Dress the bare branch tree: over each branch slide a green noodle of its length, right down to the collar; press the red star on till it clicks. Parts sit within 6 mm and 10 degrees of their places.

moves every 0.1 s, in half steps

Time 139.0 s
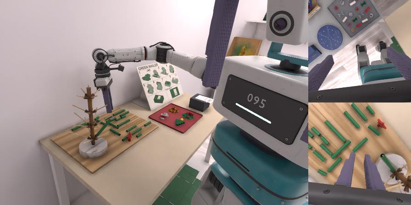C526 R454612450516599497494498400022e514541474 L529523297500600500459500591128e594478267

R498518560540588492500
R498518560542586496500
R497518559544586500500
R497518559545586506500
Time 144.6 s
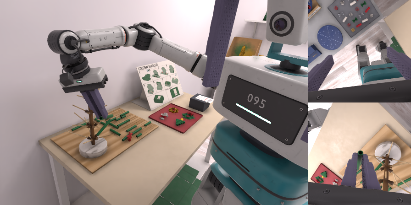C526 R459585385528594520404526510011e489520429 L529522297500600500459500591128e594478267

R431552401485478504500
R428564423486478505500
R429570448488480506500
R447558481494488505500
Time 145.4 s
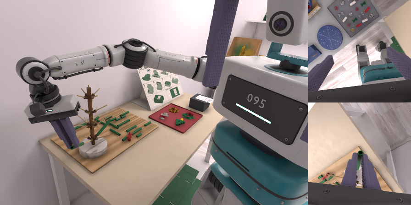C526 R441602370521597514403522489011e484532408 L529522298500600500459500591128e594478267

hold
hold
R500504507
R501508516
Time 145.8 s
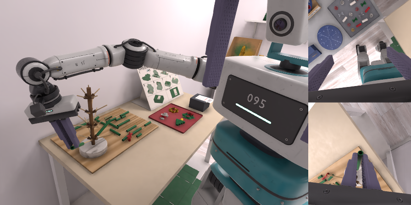C526 R441603370520597515403522489011e484532409 L529523297500600500459500591128e594478267

R501510518
R500510517
R499514522501498498500
R500518530
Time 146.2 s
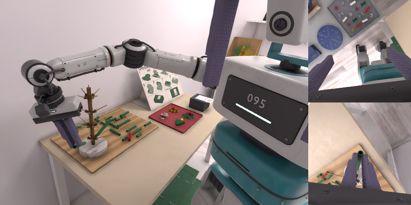C526 R441606375521597515403523489011e484533413 L529522297500600500459500591128e594478267

R501524543500500500500
R500530552
R500532554
R501530550
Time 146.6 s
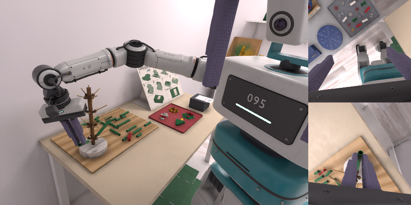C526 R441611384521597515403522489011e484535422 L529522298500600500459500591128e594478267

R502522538
R500514527500500500511
R501506513
R499502504
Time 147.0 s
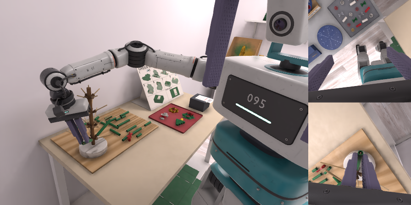C526 R441615391521597515403523489011e485536427 L529522297500600500459500591128e594478267

R500500500
hold
hold
hold
R498492499
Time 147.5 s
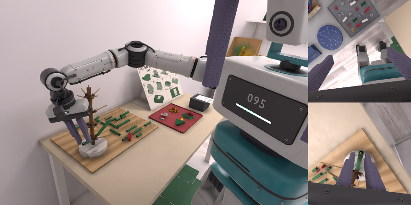C526 R441615391521597515403523489022e485536427 L529523297500600500459500591128e594478267

R499480494e500484493
R517466487499502504500
R541460481500506507500
R571478485497506510500
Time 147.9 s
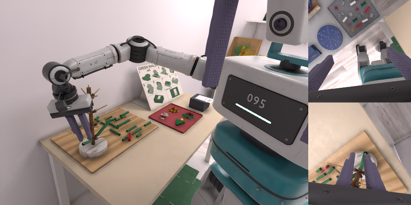C526 R445609389518597514402520491022e486531430 L529523297500600500459500591128e594478267

R590502491496502512500
R599518510495498514500
R599524527495492514500
R590530553496482512500
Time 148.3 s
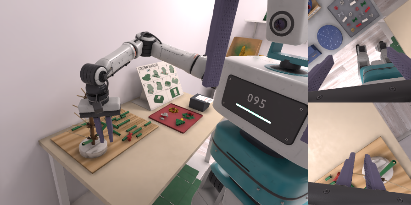C526 R466611390507599512401508488022e494529448 L529523297500600500459500591128e594478267

R574532576499474512500
R549530595502468511500
R528530607503464510500
R507528614506462509500
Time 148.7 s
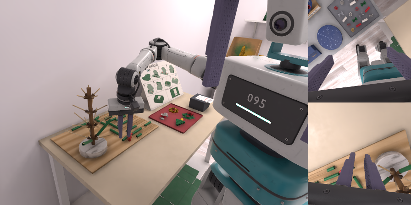C526 R478618410494599512406499466022e510538470 L529523297500600500459500591128e594478267

R487524617509462509500
R471522618510462507500
R458522615513464507500
R447524610514466508500
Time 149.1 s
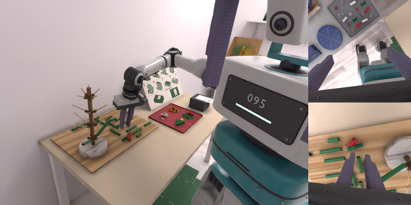C526 R472623435485598515420496440022e530549483 L529522297500600500459500591128e594478267

R438526606514466508500
R434528598514470508500
R432532587513474507500e510508503
R445530562510482507500e498506499
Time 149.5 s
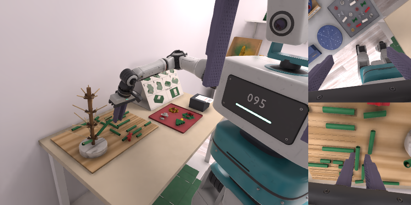C526 R459630456476595519436499423022e536551485 L529522297500600500459500591128e594478267

R465526534505490506500e490492497
R483516513e490488497
R493506503e494496498
R497500500502500501500e498502499
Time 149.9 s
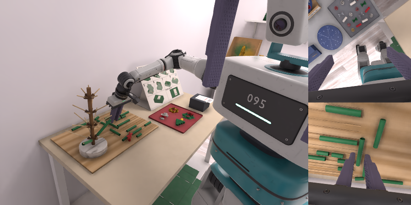C526 R455634461473594520439500420022e535550485 L529523297500600500459500591128e594478267

hold
hold
R500512497
R500524497
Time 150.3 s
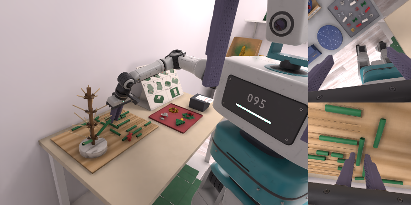C526 R455634461473594521440500420022e535550485 L529522297500600500459500591128e594478267

R500530500
R500530500
R500522500
R500512500
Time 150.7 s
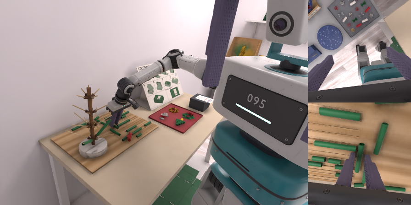C526 R455640461473594521439500420022e532549484 L529523297500600500459500591128e594478267

hold
hold
R500500500499500502478
hold
